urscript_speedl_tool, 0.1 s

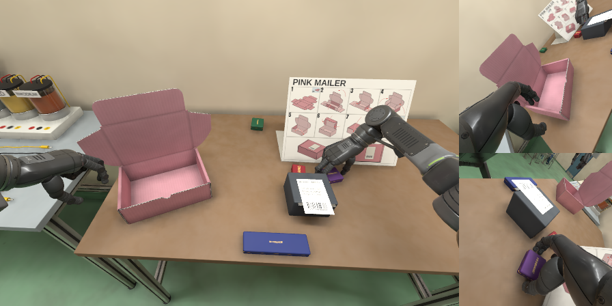R 357 525 440, 5 100 1, -98 6 -20, 69, tips 15 5 125, 24 89 125, 7 88 125, -10 40 66, -22 39 60. L -320 370 268, 7 99 12, -49 14 -86, 47, tips 15 -16 124, 24 -78 126, 6 -78 126, -10 -40 66, -22 -40 59. Base. Head 0 42. Camera 543, 0 69 72, 100 0 0

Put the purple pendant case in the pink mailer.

speedl(in_tool([0.000, 0.000, 0.000, 0.00, 0.00, 0.00]), a=5) # right
rq_move(96) # right
set_thumb([0.000, 0.000, 0.000]) # right
set_index([0.000, 0.000, 0.000]) # right
set_middle([0.000, 0.000, 0.000]) # right
set_ring([0.000, 0.000, 0.000]) # right
set_little([0.000, 0.000, 0.000]) # right
speedl(in_tool([0.000, 0.000, 0.000, 0.00, 0.00, 0.00]), a=5) # left
rq_move(131) # left
set_thumb([0.000, 0.000, 0.000]) # left
set_index([0.000, 0.000, 0.000]) # left
set_middle([0.000, 0.000, 0.000]) # left
set_ring([0.000, 0.000, 0.000]) # left
set_little([0.000, 0.000, 0.000]) # left
set_base([0.000, 0.000, 0.00])
set_head([0.00, 0.00])
